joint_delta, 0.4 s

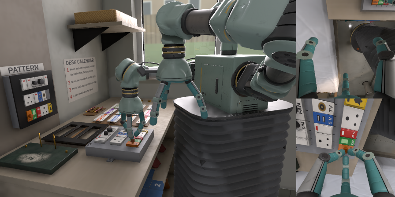R joints 89 10 -82 99 -132 121 98, 447 24 89, 0 0 -100, -63 77 0, 9, tips 0 -10 147, 12 7 146, -12 7 147. L joints 121 50 -92 125 -102 119 -55, 360 222 228, 0 0 -100, 0 -100 0, 142, tips 0 82 147, 71 -41 147, -71 -41 147. Torso joints 244. Base. Camera 558 696 398, -25 -94 -24, -96 26 -3

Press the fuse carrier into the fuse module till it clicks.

R501500500499501500499491t500506500i494496500m507496500 B500500500
